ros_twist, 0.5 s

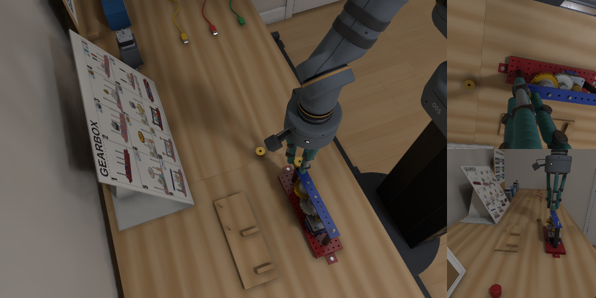R 411 -69 117, 0 0 -100, -81 58 0, 25. Base. Camera 666 251 868, -12 -48 -87, -95 32 -5

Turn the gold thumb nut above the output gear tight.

twist: {linear: {x: 0.000, y: 0.000, z: 0.002}, angular: {x: 0.00, y: 0.00, z: -0.83}}
gripper: {position: 0.035}
cmd_vel: {linear: {x: 0.000, y: 0.000}, angular: {z: 0.000}}
